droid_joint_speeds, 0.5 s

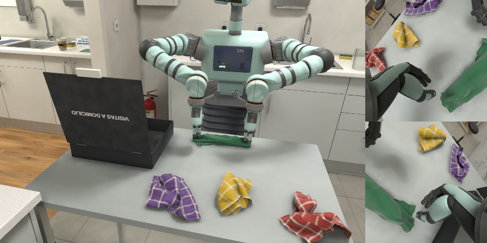R joints 94 46 -91 92 111 -82 89, 500 -101 80, -48 0 -88, 88 0 -48, 19, tips 13 24 104, 17 55 105, 4 54 105. L joints 93 45 -89 91 111 -83 90, 500 93 79, -48 0 -87, -87 0 48, 18, tips 13 -24 105, 17 -55 105, 4 -55 105. Torso joints 252. Base. Camera 1501 36 598, -88 -18 -43, -20 98 1

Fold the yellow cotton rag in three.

[-0.01, 0.00, 0.00, -0.01, 0.00, 0.00, -0.01, 0.77, 0.000, 0.000, 0.000, 0.000, 0.000, 0.000, 0.000, 0.000, 0.000, 0.00, -0.01, 0.00, -0.02, 0.01, 0.00, -0.01, 0.77, 0.000, 0.000, 0.000, 0.000, 0.000, 0.000, 0.000, 0.000, 0.000, 0.000, 0.156, 0.046, 0.004]
